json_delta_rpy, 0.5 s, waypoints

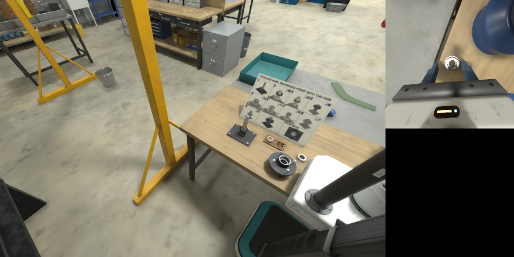R 597 -134 52, 15 -23 -96, -85 -53 0, 58. Base. Camera -524 351 793, 47 46 -75, 69 -73 -1

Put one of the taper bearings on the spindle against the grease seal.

{"arm": {"position": {"x": -4.3, "y": -4.2, "z": -14.7}, "rotation": {"roll": -12.3, "pitch": -7.6, "yaw": -8.3}}}
